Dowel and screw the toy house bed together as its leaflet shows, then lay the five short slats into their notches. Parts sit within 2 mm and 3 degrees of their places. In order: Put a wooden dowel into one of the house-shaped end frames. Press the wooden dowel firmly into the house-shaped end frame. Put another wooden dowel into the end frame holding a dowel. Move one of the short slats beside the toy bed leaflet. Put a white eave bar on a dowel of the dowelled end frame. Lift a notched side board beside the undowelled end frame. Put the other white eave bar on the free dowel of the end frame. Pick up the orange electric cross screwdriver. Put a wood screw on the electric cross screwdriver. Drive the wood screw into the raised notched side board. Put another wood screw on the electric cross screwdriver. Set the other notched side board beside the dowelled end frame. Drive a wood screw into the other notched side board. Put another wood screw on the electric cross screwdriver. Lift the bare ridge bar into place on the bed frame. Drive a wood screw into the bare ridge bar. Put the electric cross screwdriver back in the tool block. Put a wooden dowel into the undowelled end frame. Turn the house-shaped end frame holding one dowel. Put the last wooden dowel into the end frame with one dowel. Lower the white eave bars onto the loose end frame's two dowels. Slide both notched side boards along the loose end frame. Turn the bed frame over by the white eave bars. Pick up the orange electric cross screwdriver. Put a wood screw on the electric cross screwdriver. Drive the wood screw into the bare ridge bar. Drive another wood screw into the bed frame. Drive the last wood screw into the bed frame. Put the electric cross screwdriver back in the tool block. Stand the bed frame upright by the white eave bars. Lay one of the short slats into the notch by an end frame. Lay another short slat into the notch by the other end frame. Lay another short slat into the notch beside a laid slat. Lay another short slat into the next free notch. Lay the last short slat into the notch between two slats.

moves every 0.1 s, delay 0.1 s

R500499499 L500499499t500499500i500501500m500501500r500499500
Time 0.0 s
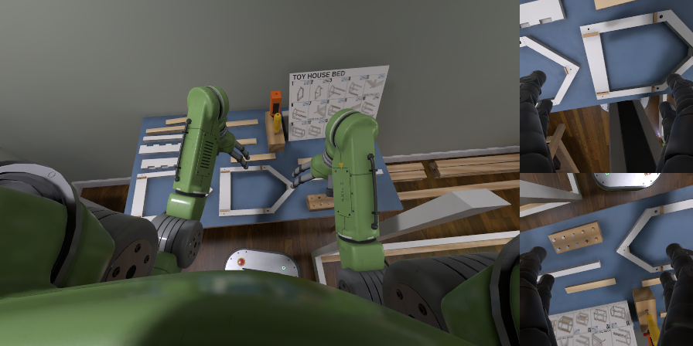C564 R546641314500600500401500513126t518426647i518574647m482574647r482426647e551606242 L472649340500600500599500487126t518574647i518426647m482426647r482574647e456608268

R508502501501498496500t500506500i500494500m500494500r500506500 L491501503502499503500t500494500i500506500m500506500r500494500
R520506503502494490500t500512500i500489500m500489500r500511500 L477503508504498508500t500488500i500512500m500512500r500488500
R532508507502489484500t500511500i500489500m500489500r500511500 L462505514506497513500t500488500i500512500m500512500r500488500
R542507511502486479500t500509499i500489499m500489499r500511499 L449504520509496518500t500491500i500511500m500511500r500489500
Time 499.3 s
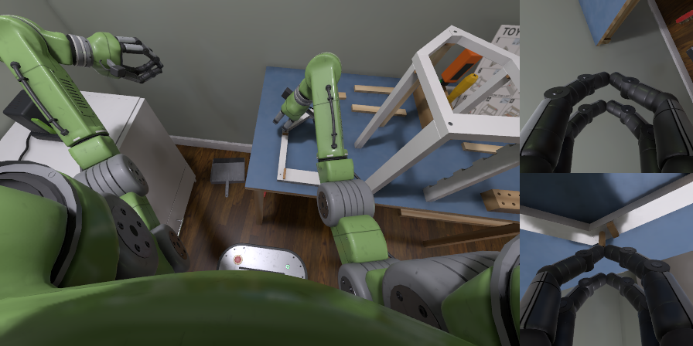C564 R521639371471594519444500417000t518492646i518504647m482506647r482493647e547605286 L429591383561557555458582461000t518510646i518497646m482494646r482507646e429591292

R500509499t500524484i500465473m500464473r500535473
R499511499t500535472i500453452m500453451r500547452
R499512499t500533475i500454456m500454456r500545457
R499513498t500530479i500456461m500457462r500543463
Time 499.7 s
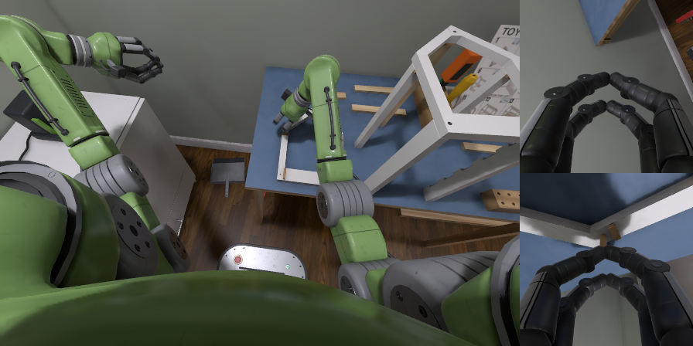C564 R521641372472594520444501417000t518494644i518503645m482504645r482495644e547605286 L429591384561557555458582462000t518510646i518497646m482494646r482507646e429591292

R499515498t500531479i500455460m500456462r500543463
R498517498t500495502i500501500m500501501r500499501
R498516498t500511494i500478487m500479488r500520488
Rt500521487i500464473m500465474r500535475
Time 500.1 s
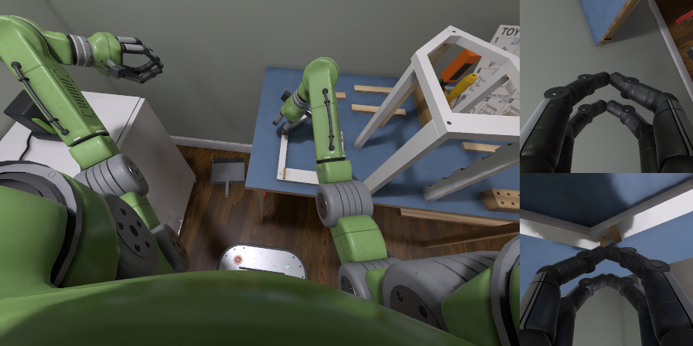C564 R521642372472594520444501417000t518494644i518504645m482504645r482495645e547606287 L429591384561557555458582462000t518510646i518497646m482494646r482507646e429591293

R499514498t500520489i500466476m500466475r500534476
Rt500521489i500465475m500465475r500535476
Rt500521488i500464473m500464474r500535475
R499515497t500522488i500463473m500464473r500536474
R498517495t500522487i500462471m500463472r500537473
R498518495t501523486i500461470m500462470r500538471 Li500503498
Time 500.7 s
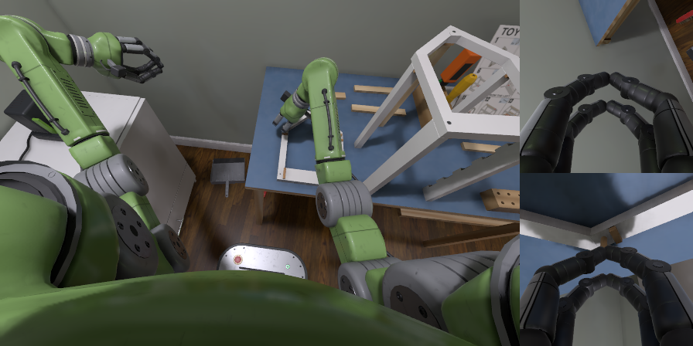C564 R521642372473594521444501418000t518494642i518504645m482504645r482495645e547606287 L429591384561557555458582462000t518510646i518497646m482494646r482507646e429591293

Rt501524486i500460469m500461470
Rt501525485i500459467m500460468r500539469
Rm500460467r500540468 Li500504498
Rt500526484i500458465m500459466r500541467
Rt500526483i500457464m500458465r500541466
Rt500527483i500457463m500458464r500542465 Lm500503498
R499512496499500501500t501528482i500456462m500457463r500543464 Lr500497498
R500504498500500501500t501528481i500455460m500456461r500543462
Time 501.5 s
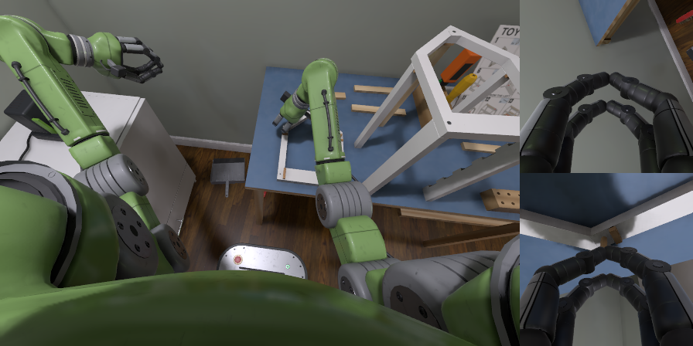C564 R521642372473594521444502417000t518494642i518504645m482504645r482495645e547606286 L429591384561557555458582462000t518510646i518496646m482494646r482507646e429591293

R501496499500500501500t501529480i500455459m500456460r500544461 Lr500497499
R501491499i500454458m500455459r500544460 Lm500503499r500497499
R501485499t500530479i500454456m500455458r500545459
R501481498i500453455m500454457r500546458
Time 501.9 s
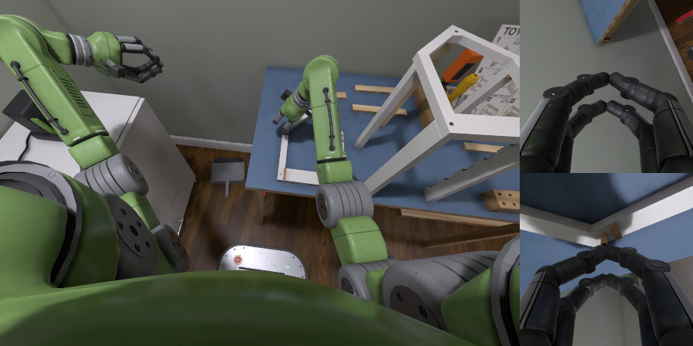C564 R521639371473594521444502417000t519496642i518504645m482504645r482495644e547605285 L429591383561557555458582461000t518510646i518496646m482494645r482507646e429591291

R501481498t500530478i500453454m500454456r500546457
R501487499t500530477i500452452m500453454r500546455
R500495500500500500500
Lm500504499
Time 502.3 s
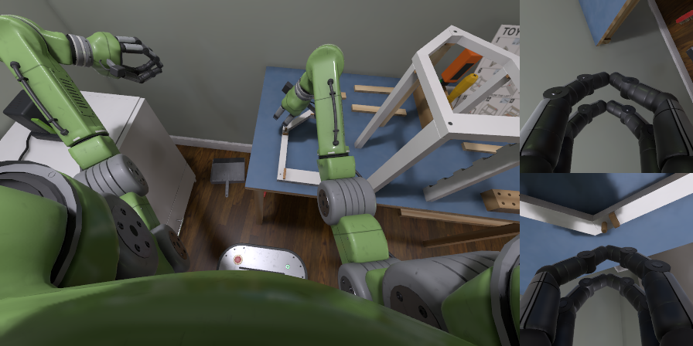C564 R521633372472594521444502417000t519496642i518504645m482504645r482496644e547602286 L429591383561557555458582461000t518510646i518496646m482494646r482507646e429591292

R501500499t500530478
Rt500526481i500455459m500457461r500543462
R501498499t500521486i500461468m500463469r500537470
R500496499t500515491i500468477m500470478r500530479
R500495499t500509495i500476485m500478486r500521486
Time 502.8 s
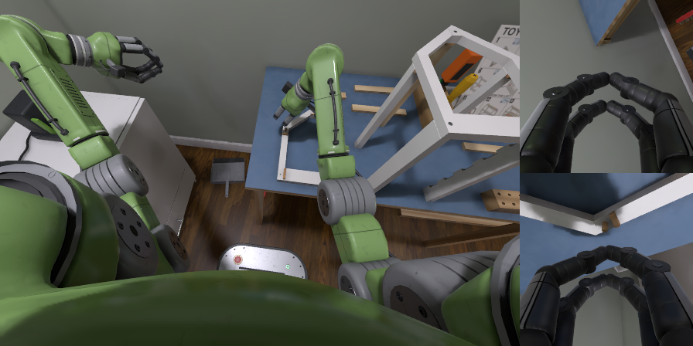C564 R522633372473594521444502417000t519496642i518504645m482504645r482495644e547602286 L429591383561557555458582461000t518510646i518496646m482494646r482507646e429591292

Rt500502498i500486492m500487492r500512492 Li500505498
Rt500496501i500496498m500497498r500502498
Rt500493502i500501500m500502500r500498500
Ri500502500m500502500r500498500
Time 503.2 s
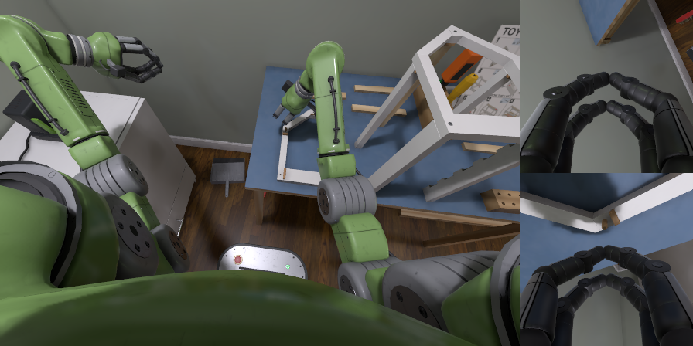C564 R521632371472594521444502417000t519492643i518503645m482505644r482494644e547601287 L429591383561557555458582461000t518510646i518497646m482494646r482507646e429591292

Rr500499500
Rt500510495i500486492m500486492r500514492
Rt500526485i500466475m500466475r500534476
Rt500536473i500456455m500455455r500545456
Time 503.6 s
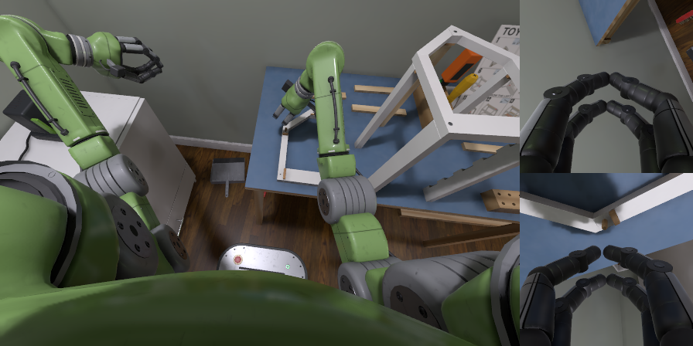C564 R521632372472594521444502417000t519489644i518503644m482506644r482493644e547601287 L429591383561557555458582461000t518510646i518497646m482494646r482507646e429591292

Rt500529479i500462464m500460464r500539465
Rt500523485i500468473m500467473r500532474
Rt500516490i500475482m500475482r500525483
Rt500509494i500483489m500483489r500517490
Rt500503498i500491495m500491495r500508496
Rt500497501i500502501m500501501r500498501
Rt500494502i500507503m500505502r500494502 Li500504498
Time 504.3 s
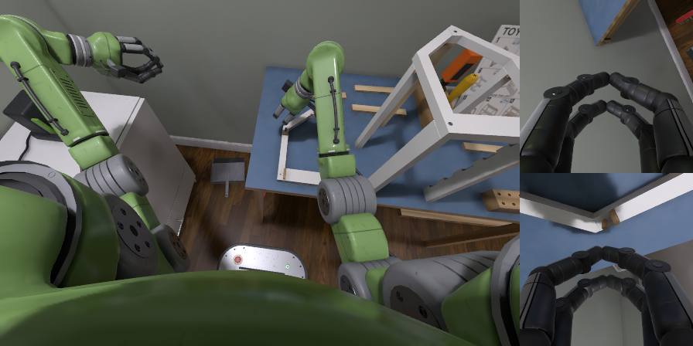C564 R521632372473594521444502417000t519490642i518501643m482505643r482494642e547601287 L429591383561557555458582461000t518510646i518497646m482494646r482507646e429591292

Rr500495502
Rt500504498i500494497m500494496r500506497
Rt499523488i500470479m500471480r500529480
Rt499535476i500456458m500456460r500544460
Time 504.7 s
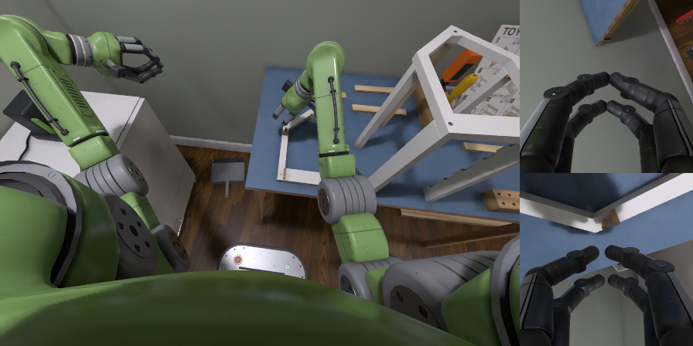C564 R521632372473594521444502417004t519486644i518506645m482508644r482491644e547601287 L429591383561557555458582461000t518510646i518497646m482494646r482507646e429591292

Rt500530479i500461462m500460464r500540464
Rt500523484i500467472m500467474r500533474
Rt500517489i500474480m500475482r500526482
Rt500511494i500482488m500482489r500519489
Rt500504497i500490494m500491495r500510495
Rt500497500i500499500m500499500r500501500
Rt500493503i500507504m500506504r500494504
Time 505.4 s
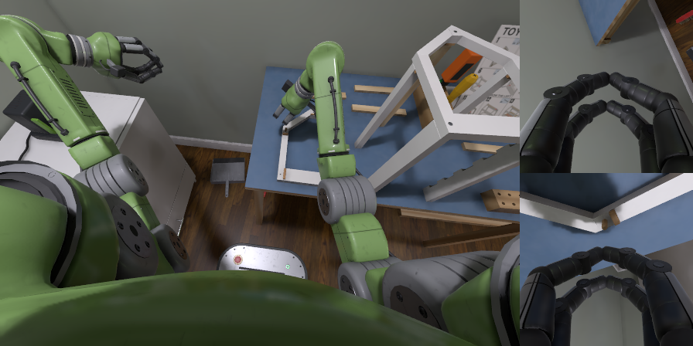C564 R521632372473594521444502417000t518491641i518501642m482505641r482494641e547601287 L429591383561557555458582461000t518510646i518497646m482494646r482507646e429591292

Rr500495503
hold
Rt500514494i500481488m500480489r500520489
Rt500530482i500461467m500460469r500540470
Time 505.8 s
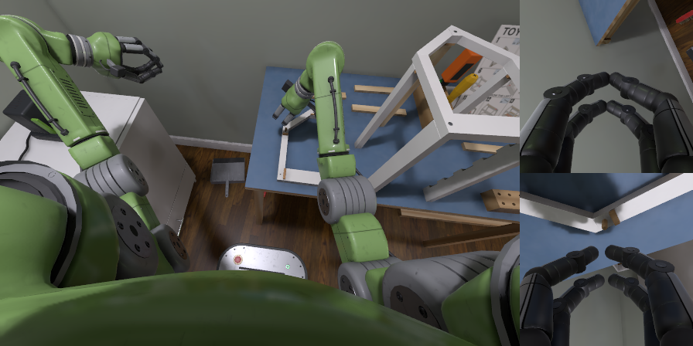C564 R521632372473594521444502417007t518484644i518507646m482510645r482489644e547601287 L429591383561557555458582461000t518510646i518497646m482494646r482507646e429591292

Rt500536474i500456455m500456457r500545458
Rt500527481i500465468m500463467r500537468
Rt500521487i500472478m500470477r500530477
Rt500514492i500479486m500477485r500522485
Rt500508496i500487492m500485491r500514492
Rt500501499i500496498m500494497r500506497
Rt500494502i500505503m500503502r500497502
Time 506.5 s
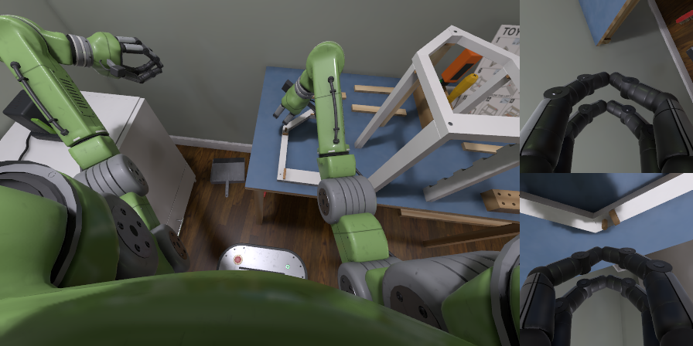C564 R521632372473594521444502417000t518491641i518501642m482505642r482494642e547601287 L429591383561557555458582461000t518510646i518497646m482494646r482507646e429591292

Rt500493502i500507504m500505503r500495503
Rt500495502
Rt500513494i500483489m500482489r500518489
Rt500530483i500462469m500462470r500538470
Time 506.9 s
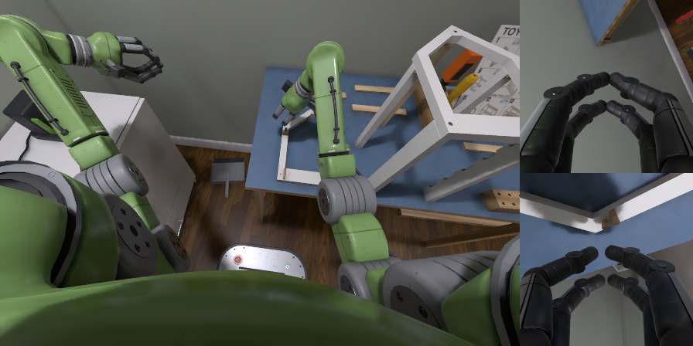C564 R521632372473594521444502417007t518484643i518507645m482509644r482490644e547601287 L429591383561557555458582461000t518510646i518497646m482494646r482507646e429591292

Rt500536475i500456456m500456457r500544458
Rt500528481i500464467m500462466r500538467
Rt500522486i500470475m500469475r500531476
Rt500515491i500476483m500476483r500524484
Rt500509495i500484490m500484490r500516490
Rt500503498i500493497m500492496r500508496
Rt500496501i500502502m500500501r500499501
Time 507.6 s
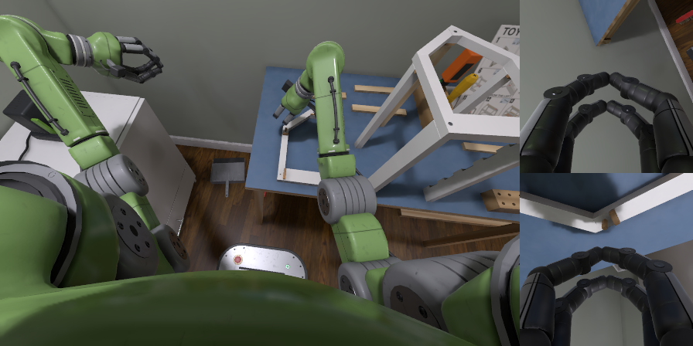C564 R521632372473594521444502417000t518491641i518501641m482505641r482495641e547601287 L429591383561557555458582461000t518510646i518497646m482494646r482507646e429591292

Rt500493503i500508505m500505504r500494504
Ri500507504m500505503r500495503
Rt500508497i500490494m500490494r500510494
Rt500526485i500467474m500467475r500533476
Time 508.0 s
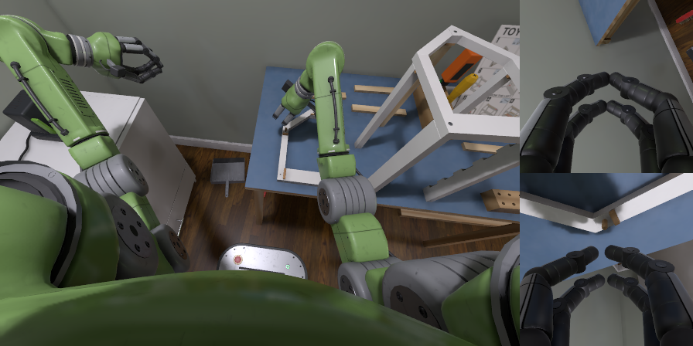C564 R521632372473594521444502417004t518486644i518505645m482507644r482491643e547601287 L429591383561557555458582461000t518510646i518497646m482494646r482507646e429591292

Rt500537474i500455454m500455456r500545457
Rt500529480i500463466m500462466r500539467
Rt500522486i500470476m500469476r500532477
Rt500516491i500477484m500476484r500524485
Rt500510495i500485491m500483491r500516491
Rt500503498i500493496m500492496r500508496
Rt500496501i500502502m500501501r500499501
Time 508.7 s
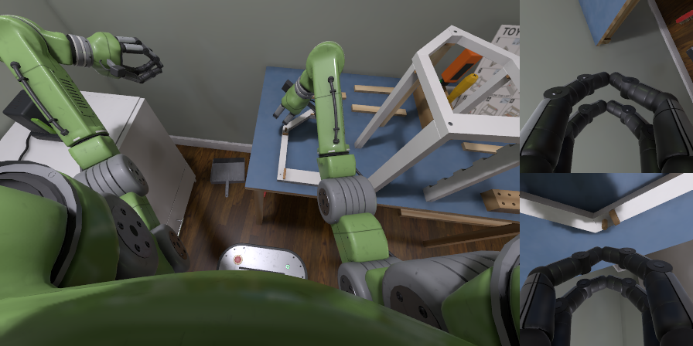C564 R521632372473594521444502417000t518491641i518501641m482505641r482495641e547601287 L429591383561557555458582461000t518510646i518497646m482494646r482507646e429591292

Rt500493502i500507504m500506503r500494503
Rt500494502i500507504m500505503r500495503
R504494498502500499500t500501501i500499500m500499500r500501500
R510482495505500497500t500520491i500474483m500474484r500526485
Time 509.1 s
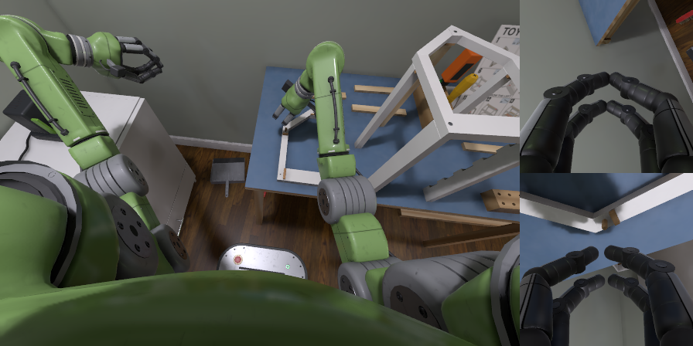C564 R521632371473594521444502417007t518484643i518507645m482509644r482490644e547601287 L429591383561557555458582461000t518510646i518497646m482494646r482507646e429591292

R517470493509499494500t500534479i500457462m500457464r500543465
R524459491514499491500t500532477i500460461m500459461r500541462
R528452490518499489500t500525483i500467471m500465471r500535471
R529450489521498487500t500519488i500474480m500472479r500527480
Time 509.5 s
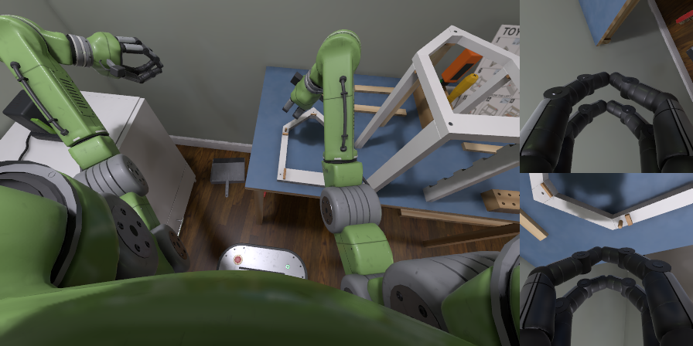C564 R530617369482591537446522419000t518491642i518500641m482504641r482495641e548601282 L429591383561557555458582461000t518510646i518497646m482494646r482507646e429591292

R529450489523498486500t500513493i500481487m500480487r500520488
R530450489524498485500t500506497i500490494m500488494r500511494
R530450489525499484500t500499500i500499500m500497499r500503499
R530452490526499484500t500493502i500508504m500506503r500494503
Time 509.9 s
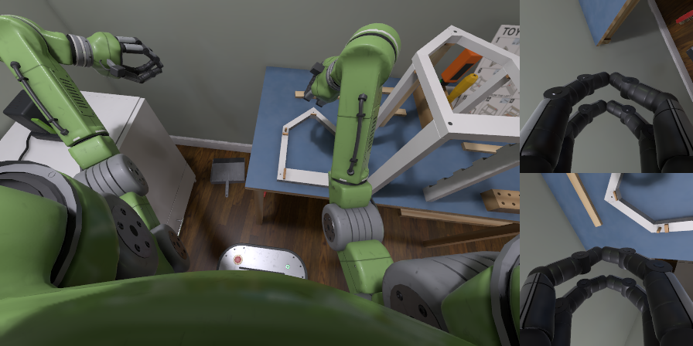C564 R543595366498575566457559432000t518490642i518501642m482505642r482494641e549605274 L429591383561557555458582461000t518510646i518497646m482494646r482507646e429591292

R529452490526498484500t500494502m500505503r500495503
R530451490526498484500t500499500i500501501m500499500r500501500
R530451490526499485500t500519491i500475484m500475484r500525485
R531451490525499486500t500533478i500458462m500458463r500542464
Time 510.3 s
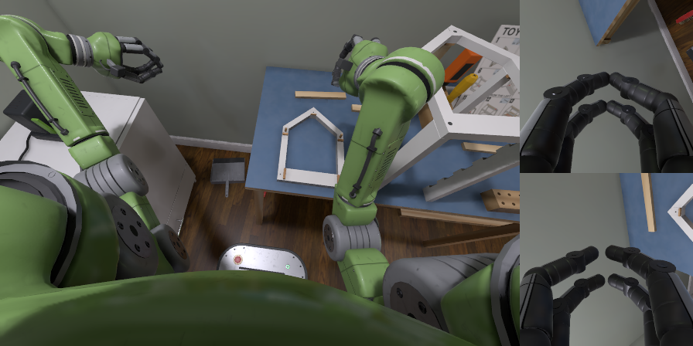C564 R555573362510544589475588460004t518486643i518506644m482508644r482492643e550612269 L429591384561557555458582461000t518510646i518497646m482494646r482507646e429591292

R531452491523499486500t500532477i500460459m500458459r500542460
R529454491520499488500t500526481i500465467m500463467r500537468e513508507 Le500499500
R526458492517499490500t500520487i500471476m500470476r500530477
R522465494513500492500t500514492i500478484m500477484r500523485
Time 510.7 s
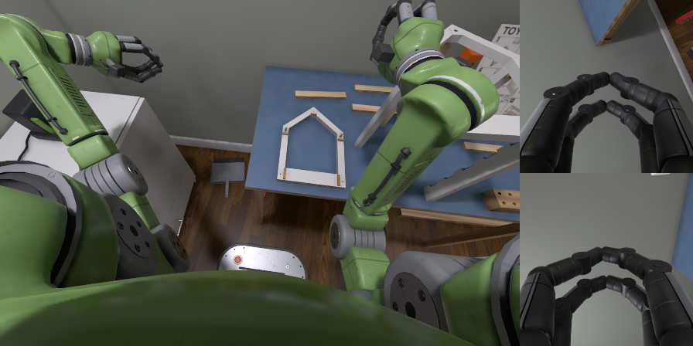C564 R567552359513512598494599489000t518492640i518501641m482504641r482495640e555616269 L429590384561557555458582461000t518510646i518497646m482494646r482507646e429590292

R516473495509500495500t500508496i500486491m500485491r500515491
R509487496505500498500t500502499i500494497m500493497r500507497
R503496498t500496502i500503502m500501502r500498502
Rt500493503i500507504m500505503r500494503
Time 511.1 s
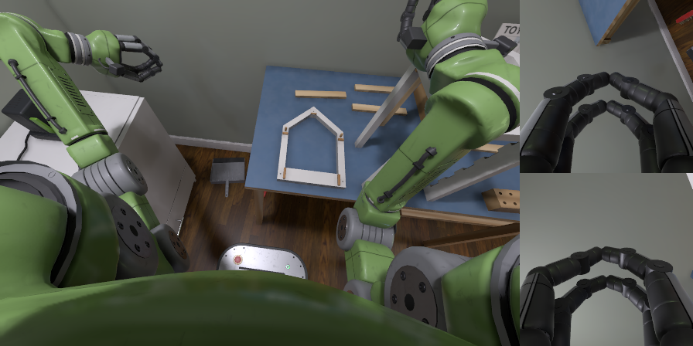C564 R573542357513500599500600500000t518490641i518501642m482505641r482494641e559615272 L429590384561557555458582461000t518510646i518497646m482494646r482507646e429590292

Ri500507504r500495503
Rt500509496i500488493m500487493r500512493
Rt500527485i500465473m500466475r500534475
Rt500537475i500455455m500456458r500545458 Lm500503498
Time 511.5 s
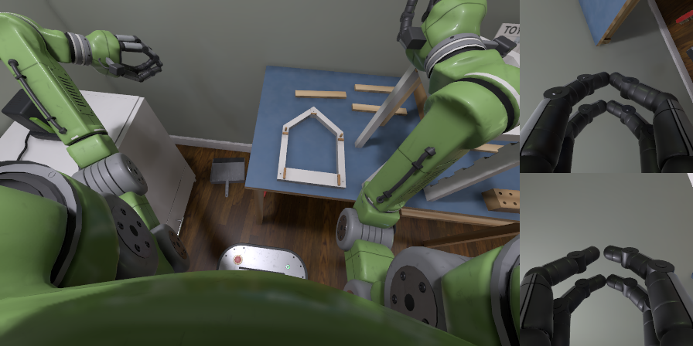C564 R573542357513500599500600500000t518490641i518501641m482504641r482494641e559615272 L429590384561557555458582461000t518510646i518497646m482494646r482507646e429590292

Rt500530479i500462464m500461464r500540464 B499495500
Rt500523485i500468473m500468474r500533474 B498485500
Rt500517489i500475481m500474482r500526482 Lm500503499 B496474500
Rt500510494i500482489m500482489r500518489 B495465500
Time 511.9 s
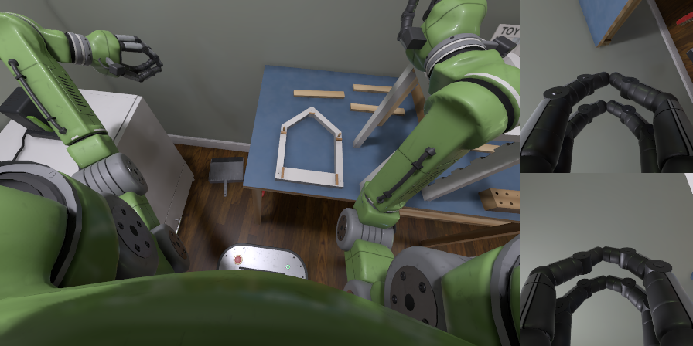C564 R574542357513500599501600500000t518492641i518501641m482504641r482495641e561615271 L430591383561557555458582461000t518510646i518497646m482494645r482507646e431590291

Rt500504497i500491495m500490495r500510495 B493456500
Rt500497501i500500501m500499501r500501501 B492448500
Rt500493503i500508505m500506504r500494504 B491442500
Ri500507504m500505503r500495503 B491437500
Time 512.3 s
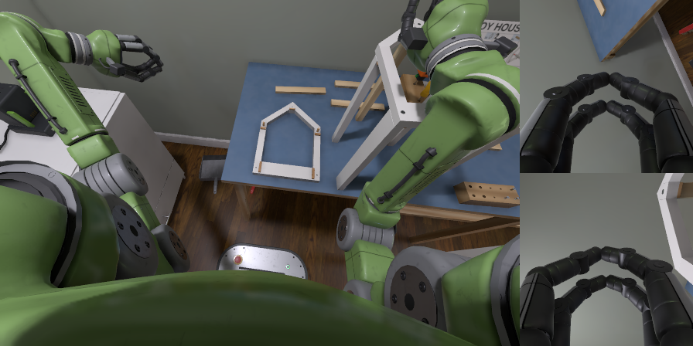C564 R573542357514500599500600500000t518487643i518503643m482506643r482492643e560615272 L429590383561557555458582461000t518510646i518497646m482494646r482507646e429590292

Rt500504499i500495498m500494497r500506497 B490435500
Rt500523488i500470479m500471480r500530480 B490433500
Rt500536476i500456458m500456460r500544461 B490434500
Rt500530478i500462462m500460463r500540463 B491436500
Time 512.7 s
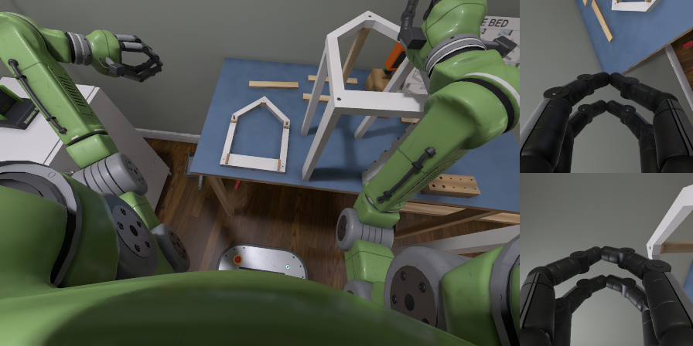C564 R573542357514500599500600500000t518491642i518500642m482504641r482495641e559615272 L429590384561557555458582461000t518510646i518497646m482494646r482507646e429590292

Rt500524484i500468472m500467473r500533473 B491440500
Rt500517489i500475481m500474481r500526482 B492446500
Rt500511494i500483488m500482488r500518489 B493453500
Rt500504498i500491495m500490495r500510495 B494461500
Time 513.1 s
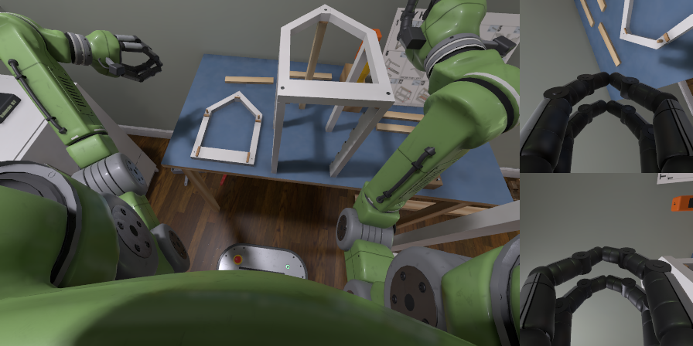C564 R573542358513500599500600500000t518491641i518501642m482504641r482495641e556615273 L428590384560557555457582462000t518510646i518497646m482494646r482507646e425590293

Rt500498500i500501500m500499500r500501500 Lm500504499 B495470500
Rt500493503i500507504m500505504r500494504 B497481500
Ri500507504m500505503r500495503 B499491500
Rt500499501i500501501m500499500r500501500
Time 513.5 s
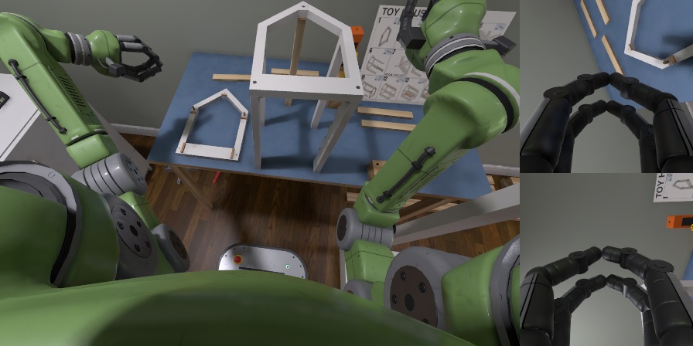C564 R572542358513500599500600500005t518485644i518506645m482508644r482491644e558615273 L428590384560557555457582462000t518510646i518497646m482495646r482507646e427590292

Rt500519490i500475483m500474483r500526483
Rt500533478i500458462m500458463r500543464
Rt500532476i500460459m500458459r500542460
Rt500527481i500465468m500463467r500537468
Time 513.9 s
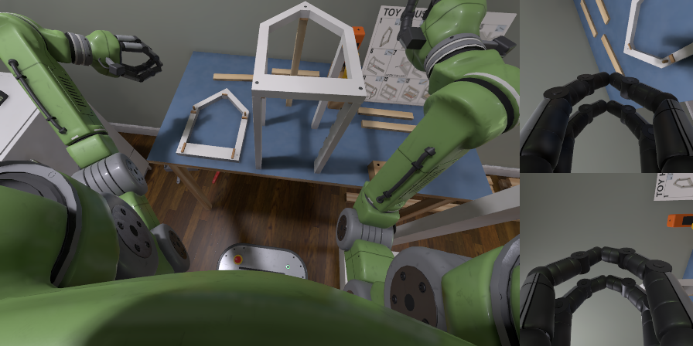C564 R573542357513500599500600500000t518491641i518500640m482504641r482495641e559615272 L429590384561557555458582461000t518510646i518497646m482495646r482508646e429590292

Rt500520486i500472477m500470476r500530476
Rt500514491i500479485m500477484r500523484
Rt500508496i500487492m500484491r500515491
Rt500502500i500495498m500493497r500507497 L500499499
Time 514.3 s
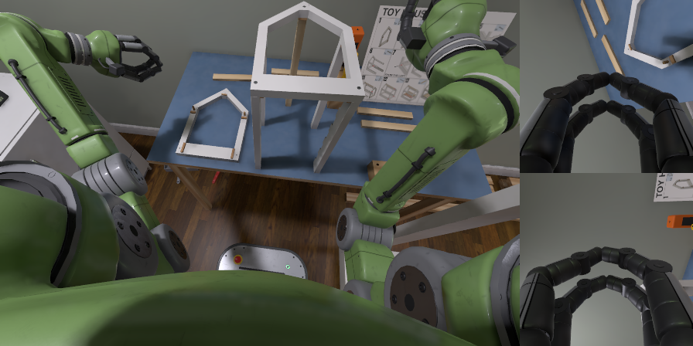C564 R573542357513500599500600500000t518491640i518500641m482505641r482495641e559615272 L429590384561557555458582461000t518510646i518497646m482495646r482508646e429590292

Rt500496503i500504503m500501502r500498502
R501501498t500494503i500508505m500506504r500495504 L501500499
R501506499i500507504m500505503r500495503e500506500 L501505499e500506500
R501513499t500508496i500490494m500490494r500511494e500514501 L501513499e500514500
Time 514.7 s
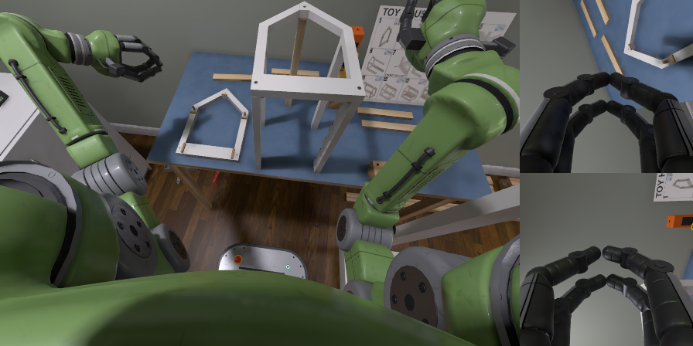C564 R573543358513500599500600500006t518485644i518507645m482509644r482490644e559616272 L429591384561557555458582462000t518510646i518497646m482495646r482508646e429590292

R500520499t500526485i500466474m500467475r500533475e500521499 L500521499e500521500
R500525499t500537474i500454454m500455456r500545456e499525497 L500526499e501524499
R501525499t500528480i500463465m500461465r500538466e499525498 L500525499e500524500
R501522498t500522486i500469475m500468475r500531476e500523500 L501521499e500523501
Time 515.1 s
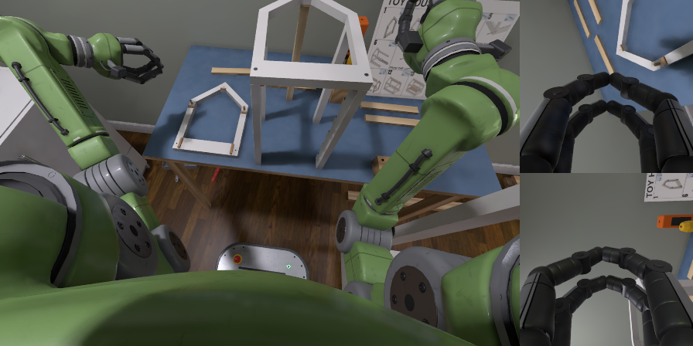C564 R573544358513500599500600500000t518492641i518501641m482504640r482495640e559615271 L429592384561557555458582461000t518510646i518497646m482495646r482508646e429589291

R501521498t500515491i500476483m500476484r500524485e500522501 L501519499e500522501
R501517499t500509495i500484490m500483490r500516491e501519504 L501517499e499520501
R501510499t500502498i500493496m500492496r500508496e501512505 L500510499t500499499e499514501
Rt500496502i500502502m500500502r500499502
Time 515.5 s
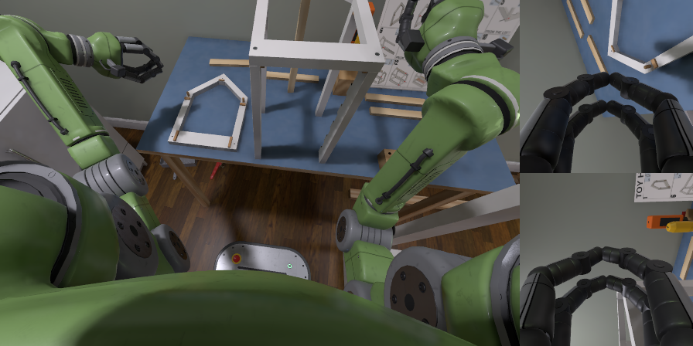C564 R573543358513500599500600500000t518491641i518501641m482505641r482495641e559615271 L429591384561557555458582461000t518510646i518497646m482495646r482508646e429589292

Rt500493503i500507504m500506504r500494504
Ri500507504m500505503 L501499498
Rt500504499i500495498m500494497r500506497
Rt500523488i500470479m500470479r500530479
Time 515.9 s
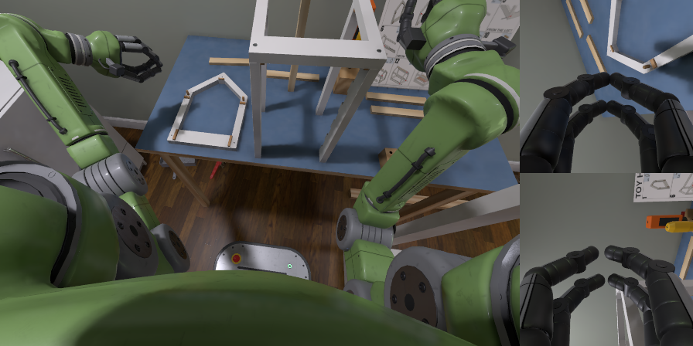C564 R573542357513500599500600500005t518485644i518506645m482509644r482491644e559616272 L429591384561557555458582461000t518510645i518497646m482495646r482508646e429590292

R500500499t500536476i500456458m500456460r500544460 Lm500503498
Rt500531478i500461462r500540463
Rt500524484i500468472m500466473r500534473
Rt500518489i500474481m500474482r500526482 Lt500498500
Rt500511493i500482488m500481488r500519489
Rt500505497i500490495m500489495r500511495
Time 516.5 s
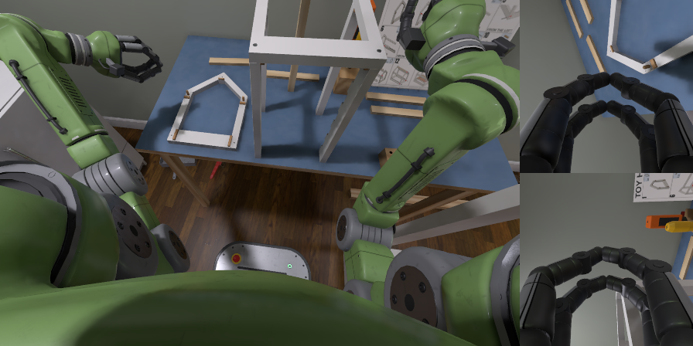C564 R573542357513500599500600500000t518490642i518501642m482505641r482495641e559616272 L429591384561557555458582461000t518510646i518497646m482494646r482507646e429590292

Rt500498500i500499500m500498500r500502500
R501503500499499503500t500497501i500503501m500501501r500499501 L507501499498500499500t500499499i500502499m500501499r500498499
R500511502496497510500t500490502i500514504m500511503r500489503 L519505499494501496500t500506500i500492500m500492500r500507500
R501519505492495517500t500481503i500527505m500523504r500477504 L533509500490502492500t500514501i500481501m500481501r500517501e509505507
R502525507489494523500t500481503i500529505m500526504r500475504 L545513501485502488500t500517501i500477501m500478501r500521501
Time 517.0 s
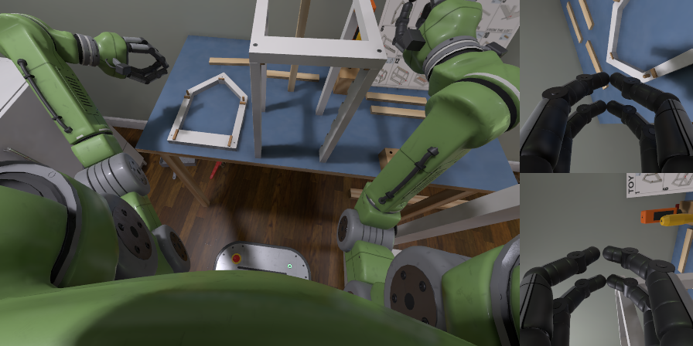C564 R573546358510505599490599496008t518484643i518508644m482510643r482489643e560615271 L434593383563558551461581457003t518513646i518494646m482491645r482510646e430590292

R503528508487495527500t500488502i500520502m500518502r500483502 L550516501480502485500r500516501
R503528507486496528500t500497501i500508500m500508501r500493501 L549516501477503483500i500490500m500492500r500508500
R503526507485496528500m500501500r500499500 L545515501477504483500t500501500
R503525507484497528500t500502500i500499499m500499500r500501500 L541514501477504483500
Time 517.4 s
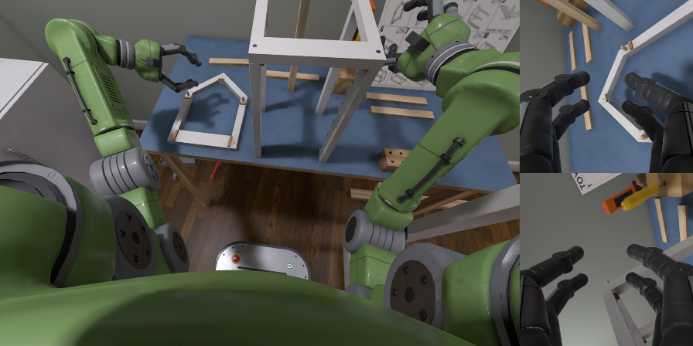C564 R573560363495528596449582473046t518469646i518531647m482531647r482469647e563611269 L458600384580553528478569431038t518527647i518473647m482472646r482528647e436589298

R504525507484499528500i500498500m500498500r500502500 L537513500477503482500
R504524506484500527500t500502501m500498500r500502500 L534511500477503482500m500501500r500499500
R504522506483500527500m500498500r500502500 L531510500477503482500e504511519
R504521506482501527500t500502501i500499500m500498500e506492505 L529508500477503483500e504516518
